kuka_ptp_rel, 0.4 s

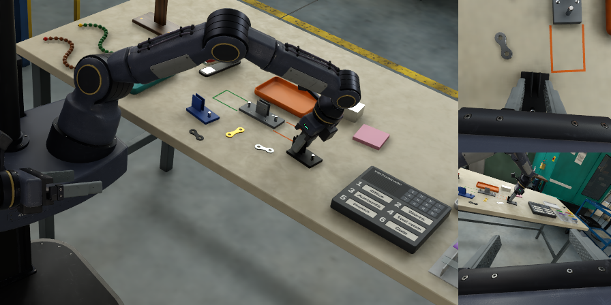R joints 6 15 -5 114 67 72 25, 425 -81 236, 17 97 -18, 90 -7 44, 110. L joints 17 48 -50 62 7 81 131, 372 584 32, -37 -3 -93, -7 100 0, 30. Torso joints 423. Camera 1338 -636 1111, -57 57 -59, 64 76 12

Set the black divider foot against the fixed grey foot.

L: PTP_REL {A1 -0.12, A2 -0.19, A3 -0.02, A4 0.07, A5 -0.26, A6 0.01, A7 -0.43}
L: GRIP(0.0)
